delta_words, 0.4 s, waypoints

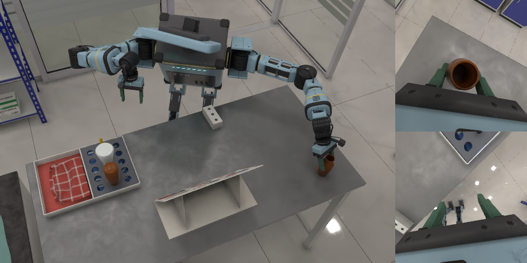R -258 1318 1217, -2 98 -17, -99 0 13, 75. L 653 1439 955, 31 87 -39, -78 -1 -62, 58. Base. Camera 2361, 3 79 62, 100 -4 0

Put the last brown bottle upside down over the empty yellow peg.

R right 16 up 7 near 18 tipaway 2 cw 6 tipright 10 open 25 L left 32 up 41 away 5 tipleft 4 close 10 B500500500
